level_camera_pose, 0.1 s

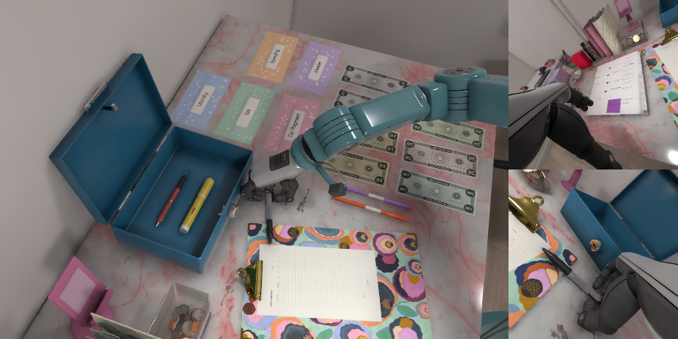R 57 820 531, -1 100 0, -100 -1 1, 10, tips 17 29 106, 18 65 107, 6 43 74. L 342 656 137, 0 100 0, 90 0 44, 96, tips 15 12 123, 21 -106 124, 4 -106 125. Camera 815, 3 80 59, 100 -4 0
R514705383499600500400499501010t500500500i500500500m500500500 L586664284500600500590500544096t500500500i500500500m500500500

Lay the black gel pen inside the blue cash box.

R514705383500600500400500501007t500502500i500496500
